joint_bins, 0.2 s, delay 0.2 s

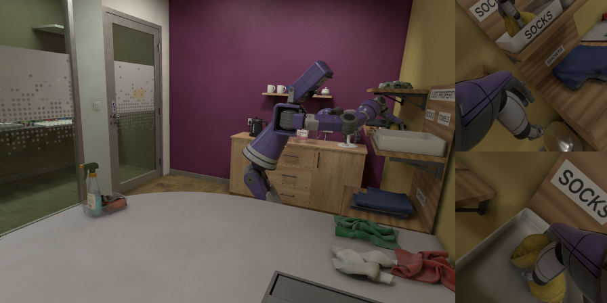R joints 112 2 -59 62 39 -90 50, 666 34 382, 7 0 -100, 100 -3 7, 15, tips 15 31 124, 21 62 125, 4 61 125, -12 57 122. L joints 67 69 -29 129 69 -73 25, 461 222 299, 8 -4 -100, -90 43 -9, 47, tips 15 -16 125, 21 -78 126, 4 -78 126, -12 -79 121. Torso joints 442. Base. Camera 156 -1802 617, -26 94 -22, 96 28 4

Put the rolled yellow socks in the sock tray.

129 127 128 125 128 129 126 88 128 125 129 128 131 129 128 132 129 128 131 128 128 128 128 128 128 128 128 123 128 128 128 128 128 128 128 128 128 128 128 128 128 128 128 128
